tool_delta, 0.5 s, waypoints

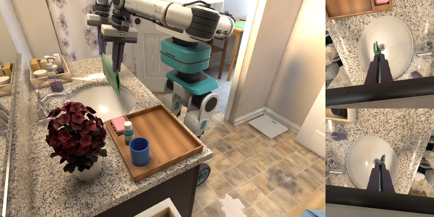R -301 337 971, -12 98 -18, 86 20 46, 5. L -193 338 772, -22 98 0, -86 -19 -46, 5. Base. Camera 514, 0 57 82, 100 0 0

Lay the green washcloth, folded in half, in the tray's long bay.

R500500500500500500502 L500500500500500500502 B500500663
